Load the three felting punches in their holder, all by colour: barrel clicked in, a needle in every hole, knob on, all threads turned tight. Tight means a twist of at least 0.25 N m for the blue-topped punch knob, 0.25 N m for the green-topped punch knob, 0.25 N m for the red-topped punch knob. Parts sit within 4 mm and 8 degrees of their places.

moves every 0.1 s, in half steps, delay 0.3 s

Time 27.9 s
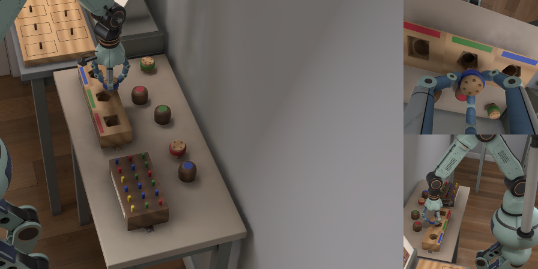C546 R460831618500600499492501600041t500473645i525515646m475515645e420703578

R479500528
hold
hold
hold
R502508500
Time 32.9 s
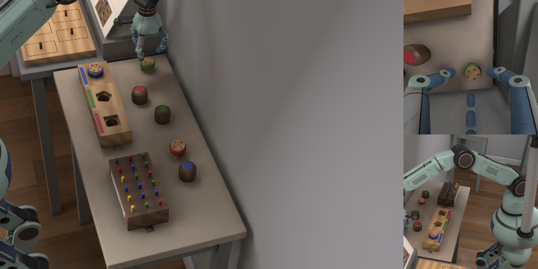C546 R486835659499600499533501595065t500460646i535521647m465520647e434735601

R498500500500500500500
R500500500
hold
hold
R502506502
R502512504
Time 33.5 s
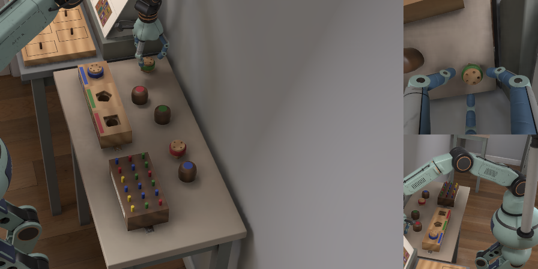C546 R486839659500600500538500592065t500460646i535521647m465520647e435737602

R502528504
R500540502
R500532500
R500518500
R500508500
hold
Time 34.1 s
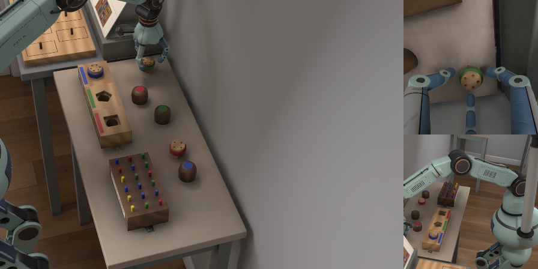C546 R487845660500600500538500592065t500460646i535521647m465520647e436741603

hold
Rt500505500i495497500m504497500
hold
Rt500505500i495497500m505497500
Rt500505500i495497500m505498500
Rt500505500i495497500m505498500
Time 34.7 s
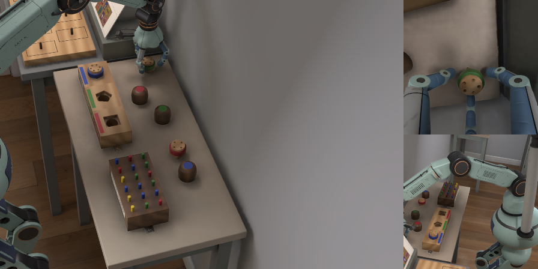C546 R487847660500600500538500592063t500461646i534520647m466520647e436742603

Rt500505500i495497500m505497500
Rt500504500i495497500m504497500
Rt500505500i499499499m500500499
Rt500512496i483490493m516491493
Rt500524489i468482481m532482482
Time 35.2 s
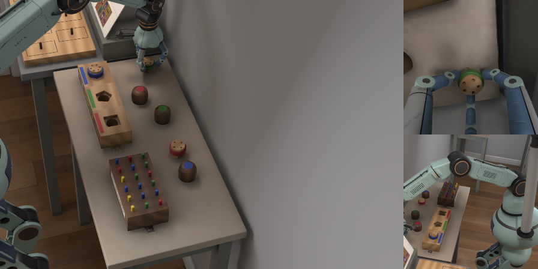C546 R487847660500600500538500592046t500469646i527516647m472516647e436742603

R500498500t500533481i458476469m542476470
R500488500m541477471
R500474500500498500500t500531483
R500452500500492500500
R497436494500486500500
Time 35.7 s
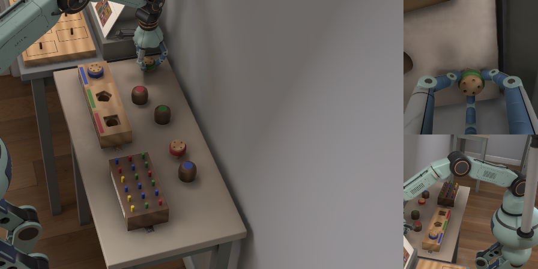C546 R487847660500600500538500592041t500473645i525514646m474515646e436742603

R483440470500482500500
R466452444500482500500
R455472425500482500500
R450490418500482502500
R446500414498482502500
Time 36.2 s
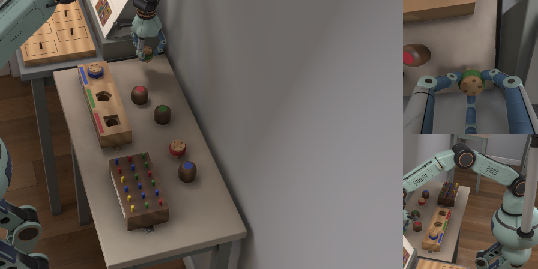C546 R484833656500600500528500596041t500473645i526515646m475515646e433732600

R446500414498482500500
R448500414500482500500
R448500414500482502500
R448500414498482502500i458478470
R452500421498482502500
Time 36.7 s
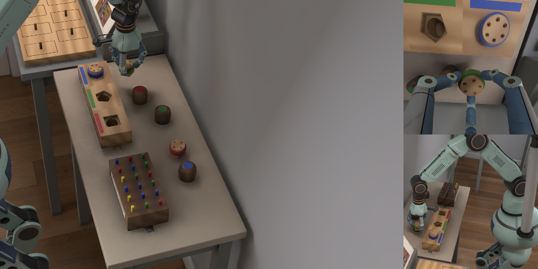C546 R470831633501600501511499599041t500473645i526515646m475515646e426712587

R459500433498482502500
R469498451498484502500
R483500474
R495500493500496500500
hold
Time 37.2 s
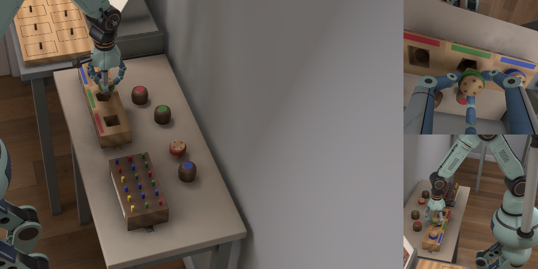C546 R458831612500600500494500600041t500474645i525515646m474515646e419701576

hold
R502508498498504502500
R502516496500506500500
R502518496500504500500
R500516498
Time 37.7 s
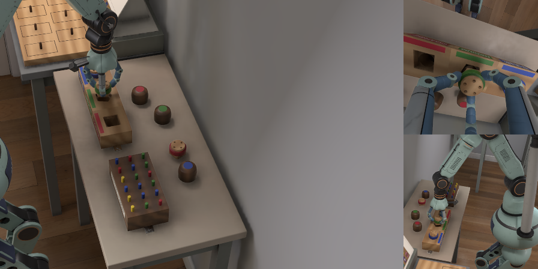C546 R456832610500600500491500600041t500474645i525515646m474515646e418700574

R500516500
R500516500m541478472
R500520500
R502520500
R502522500i459476471m539476472
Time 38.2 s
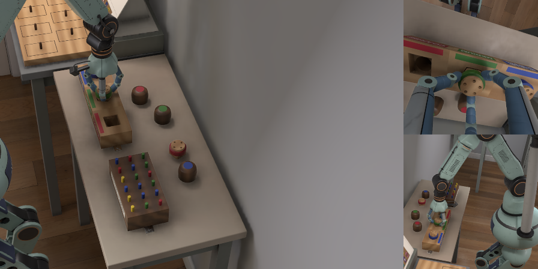C546 R456836610500600500494500600041t500474645i525515646m474515646e420702576

R500524500
hold
hold
hold
R502506500
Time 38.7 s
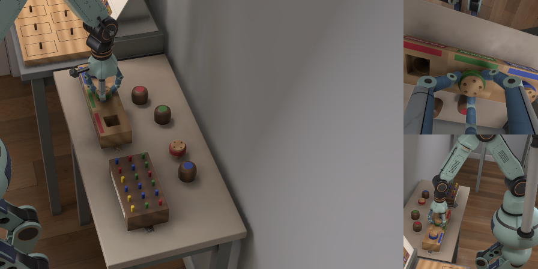C546 R456837610500600500494500600041t500474645i526514646m475515645e421703576

R502500500
R500498500
hold
hold
Rt500516493i477487489m522487490
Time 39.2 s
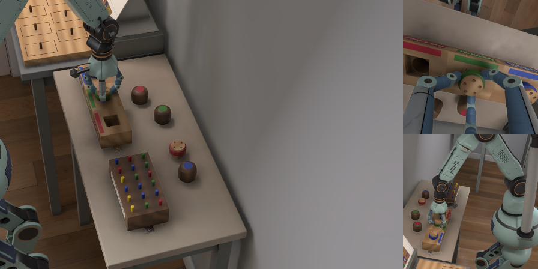C546 R456837610500600500494500600041t500473645i526514646m475515645e421703576

Rt500500499i499500500m501500500
Rt500498500i502501500m498501500
Rt500497500i503502500m497502500
Rt500490501i508505500m492504500
Rt500488501i509506500m491505500
Rt500492501i506504500m494503501
Ri502502500
R500494500
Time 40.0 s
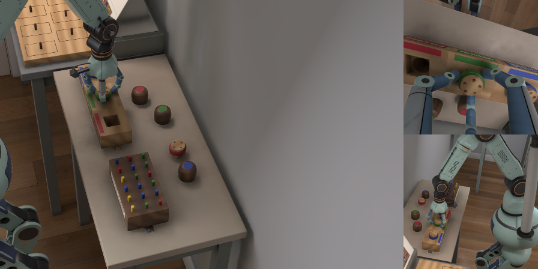C546 R456837610500600500494500600051t500468645i530517647m470517646e421703576

R500484500
R500472500
R502464500
R517466488
R548476467500502500500
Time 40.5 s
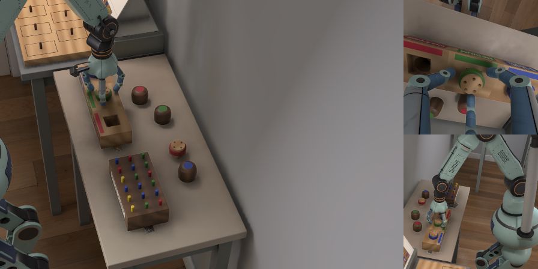C546 R456836610500600500494500600066t500460646i536521647m464521647e420702576

R574488447500504500500
R589496437500504500500
R589500433500504500500
R591500433500504500500
R591500435500504500500
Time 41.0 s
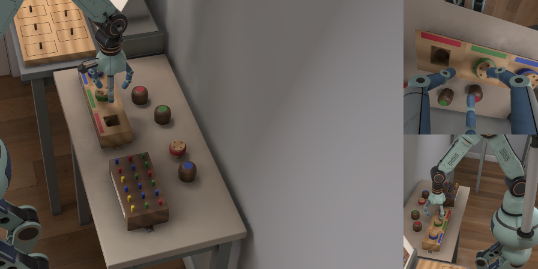C546 R466828603500600500495500600066t500460646i536521647m464521647e421700570

R589502435498504498500
R591502433498504498500
R593500433500504498500
R589508437500506500500
R583524438
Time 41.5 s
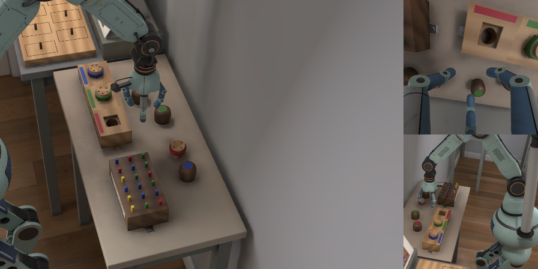C546 R490828585499600500499500600066t500460646i536521647m464521647e432705563

R561540456498504498500
R530554479498504498500
R509546495
R500524500500502498500
hold
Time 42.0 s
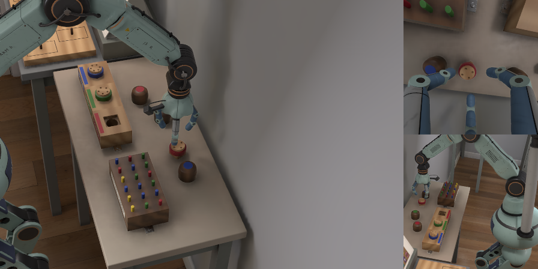C546 R513833568499600500503500600066t500460646i536521647m464521647e445717557

hold
hold
R502512500
R504524500
R502530500
